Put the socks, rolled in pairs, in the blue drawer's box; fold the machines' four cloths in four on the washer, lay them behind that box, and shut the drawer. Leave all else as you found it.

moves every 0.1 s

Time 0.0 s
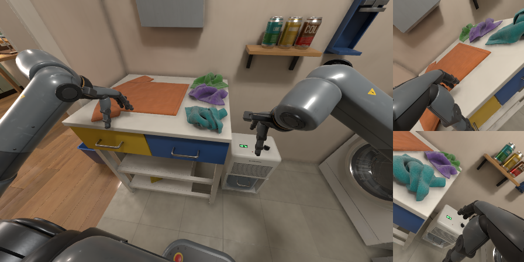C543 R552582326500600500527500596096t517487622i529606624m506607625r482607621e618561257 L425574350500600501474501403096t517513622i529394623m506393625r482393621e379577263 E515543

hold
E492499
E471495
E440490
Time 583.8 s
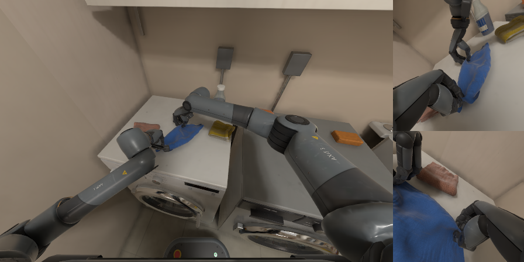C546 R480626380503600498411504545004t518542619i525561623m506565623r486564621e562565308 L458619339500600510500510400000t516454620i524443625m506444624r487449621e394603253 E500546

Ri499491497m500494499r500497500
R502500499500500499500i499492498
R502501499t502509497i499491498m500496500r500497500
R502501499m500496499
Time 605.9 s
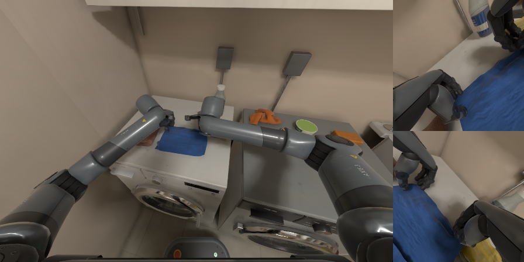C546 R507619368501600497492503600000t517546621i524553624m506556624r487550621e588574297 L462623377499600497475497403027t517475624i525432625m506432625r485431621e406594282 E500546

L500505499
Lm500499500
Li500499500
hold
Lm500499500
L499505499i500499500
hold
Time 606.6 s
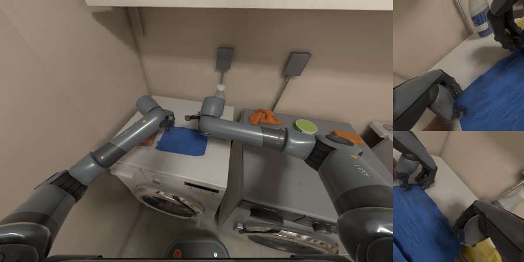C546 R507619368501600497492503600000t517546621i524553624m506556624r487550621e588574298 L462624377500600498475498403027t517475624i525432625m506432624r485431621e405594282 E500546

L500504499501500500500m500499500
L500504499502500500500t500498500i500501500m500501500r500501500
L499503498t500495499r500505500
L499503498t500490498i500504500m500502500
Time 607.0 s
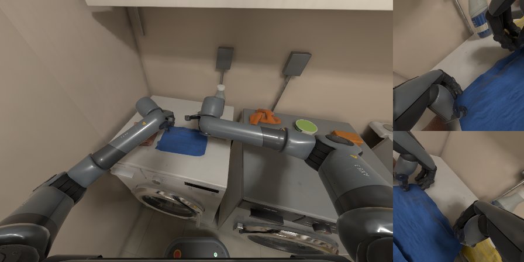C546 R507619368501600497492503600000t517546621i524553624m506556624r487550621e588574298 L462624377500600500475500403025t517474624i525432624m506432624r486433621e405595281 E500546

L499503498t501484496i499508498m500504499r500504500
Lt502480493i499512497m500506498r500503500
L499503498t502483494i499511497m500506498r500503500
L499502498t501487495i499508498m500505499
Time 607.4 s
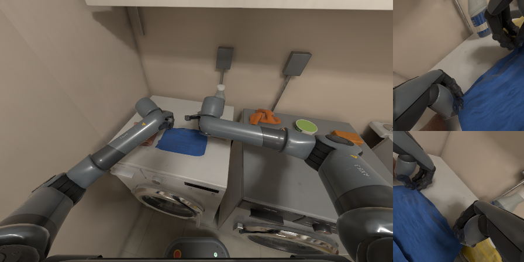C546 R507619368501600497492503600000t517546621i524553624m506556624r487550621e588574297 L462624376500600500475500403000t518456619i525441622m506438622r486438621e405595280 E500546

L499501498r500502500
L499501498i499507498m500503500r500503500
L499502498m500503500
L499502498i499508497m500504499r500503500
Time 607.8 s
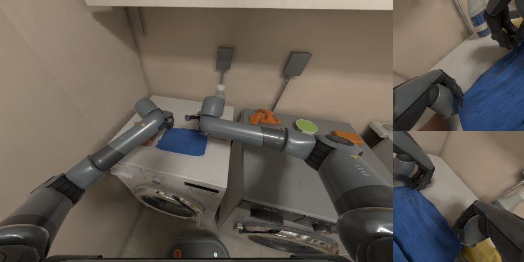C546 R507619368501600497492503600000t517546621i524553624m506556624r487550621e588574297 L462624375500600500475500403000t518455619i525441623m506440623r486441621e404595280 E500546

L499502497t501492497
Lt501490496i499509497m500503499
L499502498t502489496i499510497m500503499
L499502498r500501500
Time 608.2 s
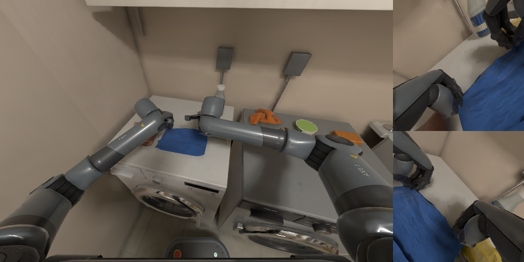C546 R507619368501600497492503600000t517546621i524553624m506556624r487550621e588574298 L462624375500600500475500403000t518454619i525441623m506442623r486442621e404595279 E500546

L500502497t502488495i499511496m500504499
L500502497i499512496r500502500
L499502498m500504499
L499502498t502487495
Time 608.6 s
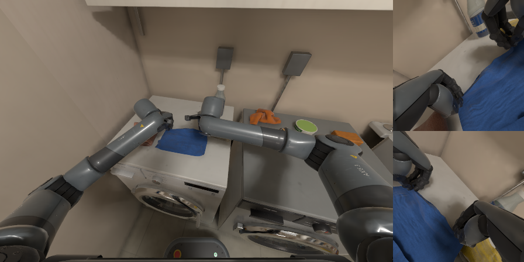C546 R507619368501600497492503600000t517546621i524553624m506556624r487550621e588574298 L461624374500600500475500403000t518454619i525441623m506443623r487444621e403595279 E500546

Li499512496
Li499513496m500504499
Lt502487494m500505498r500501500
Lt502486494i499514495
Li499514495m500505498r500502500
Lt502485493
hold
Lm500506498
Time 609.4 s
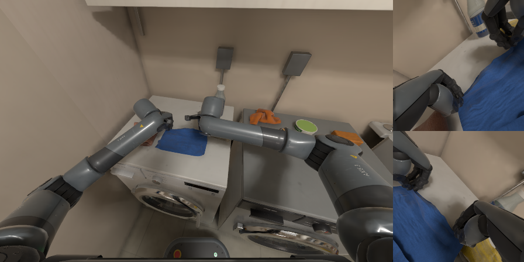C546 R507619368501600497492503600000t517546621i524553624m506556624r487550621e588574298 L461624374500600500475500403000t518454620i525441624m506443624r487446621e403595279 E500546

hold
R500499500 L500498500
R499497499 L500493500i499515495
R499496499 L500489501
R500496498 L500488501t502484493r500501500
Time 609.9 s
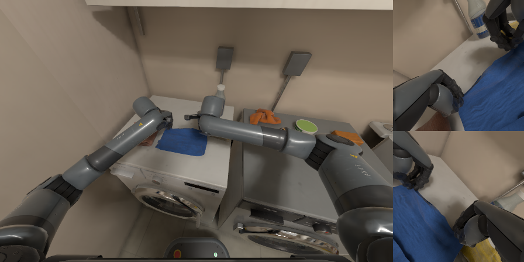C546 R507618367501600497492503600000t517546621i524553624m506556624r487550621e588573297 L461621374500600499475499403000t518455621i525441625m506444624r487447621e403595279 E500546

R500497498 L500488501i499515494
R499497499 L500489501m500506497e498493503
L500493501t502483492
Lr500501500
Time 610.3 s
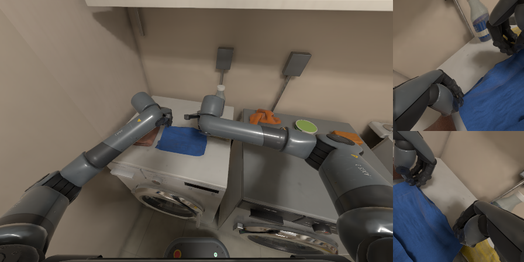C546 R507618367501600497492503600000t517546621i524553624m506556624r487550621e588573298 L461617374500600500475500403000t518455621i525441625m506444624r487447621e403593281 E500546

hold
hold
R500484498503501500500 L500486500503500499500
R499468496506503499500 L499472501506500498500
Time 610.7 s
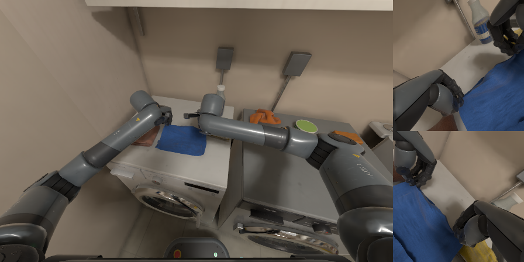C546 R507615366501600499493501600000t517546621i524553624m506556624r487550621e588572297 L461615374500600501475501403000t518455621i525441625m506444624r487448621e402592280 E500546

R499462496508504498500 L498466501506500498500
R499463496508504498500 L499468500506500499500
R499464497507503499500 L500469501506500499500
R499466498507503499500e500486504 L500470502506500498500
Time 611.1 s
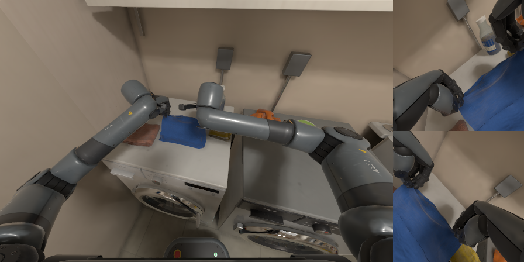C546 R506597365503599512499488599000t517546621i524553624m506556624r487550621e588568299 L461599375503599512475512404000t518455621i525441625m506444624r487448621e400590281 E500546

R499468498507502499500 L499470502507500498500
R499469498507502498500 L499471501507500498500
R499471498506502498500 L500472501506500498500
R499473499506502499500 L500473501506500499500
